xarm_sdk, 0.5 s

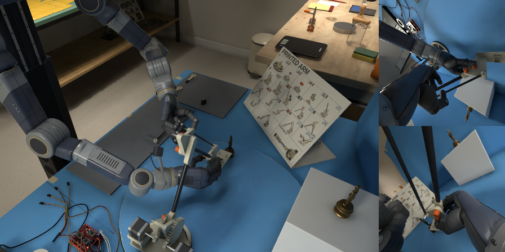R 643 30 118, 7 98 -19, 100 -7 1, 27, tips 15 25 125, 22 66 125, 4 67 125, -12 67 122, -27 69 109. L 598 0 233, 98 -11 -17, 19 79 59, 7, tips 17 -31 106, 18 -63 108, 7 -44 74, -10 -41 66, -22 -39 60. Base. Camera 901 -576 816, -37 67 -65, 88 48 -1
right.set_servo_cartesian([642.9, 30.3, 118.1, 177.1, -78.8, 88.7])
right.set_gripper_position(238)
right.move_thumb(14.7, 24.7, 124.9)
right.move_index(22.4, 66.3, 125.3)
right.move_middle(4.3, 66.8, 125.3)
right.move_ring(-12.3, 67.0, 122.0)
right.move_little(-27.3, 69.0, 108.9)
left.set_servo_cartesian([598.2, -0.2, 233.3, 106.2, 52.3, 96.3])
left.set_gripper_position(60)
left.move_thumb(17.3, -31.5, 106.4)
left.move_index(18.3, -62.9, 108.0)
left.move_middle(6.6, -43.6, 74.1)
left.move_ring(-10.1, -40.7, 66.1)
left.move_little(-21.6, -39.2, 59.6)
base.move(0.0, 0.0, 0.0)

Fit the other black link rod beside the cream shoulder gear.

right.set_servo_cartesian([642.4, 24.5, 119.6, 175.2, -78.8, 90.6])
right.set_gripper_position(194)
right.move_thumb(16.1, 31.4, 121.6)
right.move_index(18.0, 60.0, 120.4)
right.move_middle(3.1, 79.7, 124.7)
right.move_ring(-12.3, 78.4, 122.1)
right.move_little(-27.3, 81.0, 108.9)
left.set_servo_cartesian([586.5, 17.2, 234.6, 110.5, 55.6, 104.4])
left.set_gripper_position(62)
left.move_index(18.3, -63.6, 108.0)
left.move_middle(6.6, -43.7, 74.2)
left.move_ring(-10.2, -40.9, 65.7)
left.move_little(-21.7, -39.5, 59.1)
